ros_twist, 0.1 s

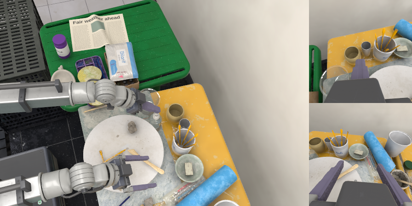R 698 -201 194, 80 -4 -60, -5 -100 0, 80. L 800 12 173, 70 -14 -69, -20 -98 0, 0. Camera 594 -411 1132, 19 42 -89, 95 -32 5

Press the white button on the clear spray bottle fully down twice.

right_twist: {linear: {x: 0.000, y: 0.000, z: 0.000}, angular: {x: 0.00, y: 0.00, z: 0.00}}
right_gripper: {position: 0.080}
left_twist: {linear: {x: 0.008, y: -0.007, z: -0.032}, angular: {x: 0.11, y: 0.22, z: 0.00}}
left_gripper: {position: 0.000}
